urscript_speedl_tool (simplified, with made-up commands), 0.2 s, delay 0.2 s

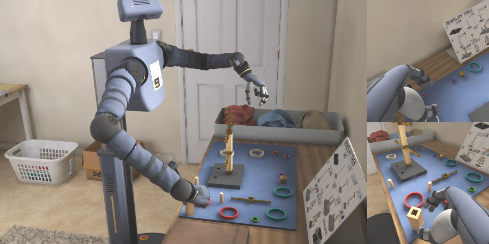R 4 808 1313, -26 79 55, 90 0 43, 40, tips 15 19 124, 24 75 125, 7 74 125, -10 40 66, -21 39 60. L 312 580 1779, -10 95 -28, -94 0 33, 38, tips 15 -21 125, 24 -73 126, 6 -73 125, -10 -40 66, -22 -39 60. Base. Camera 892, -1 35 94, 100 4 0

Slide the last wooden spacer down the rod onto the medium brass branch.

right: speedl(in_tool([-0.005, 0.001, 0.040, 0.00, 0.00, 0.00]), a=5)
right: rq_move(148)
right: set_thumb([0.000, 0.000, 0.000])
right: set_index([0.000, 0.000, 0.000])
right: set_middle([0.000, 0.000, 0.000])
right: set_ring([0.000, 0.000, 0.000])
right: set_little([0.000, 0.000, 0.000])
left: speedl(in_tool([0.000, 0.000, 0.000, 0.00, 0.00, 0.00]), a=5)
left: rq_move(154)
left: set_thumb([0.000, 0.000, 0.000])
left: set_index([0.000, 0.000, 0.000])
left: set_middle([0.000, 0.000, 0.000])
left: set_ring([0.000, 0.000, 0.000])
left: set_little([0.000, 0.000, 0.000])
set_base([0.000, 0.000, 0.00])
